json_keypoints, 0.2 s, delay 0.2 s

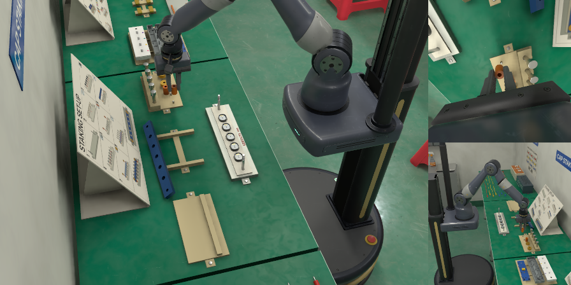R 503 -214 881, 1 -1 -100, 100 0 1, 19. Base. Camera 698 1082 1925, -18 -68 -71, -97 25 0
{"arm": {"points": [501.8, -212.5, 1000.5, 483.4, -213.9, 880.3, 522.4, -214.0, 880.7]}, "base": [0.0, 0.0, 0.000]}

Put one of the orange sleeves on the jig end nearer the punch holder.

{"arm": {"points": [444.2, -168.0, 1040.6, 434.9, -169.2, 920.6, 455.3, -169.2, 920.7]}, "base": [0.0, 0.0, 0.001]}
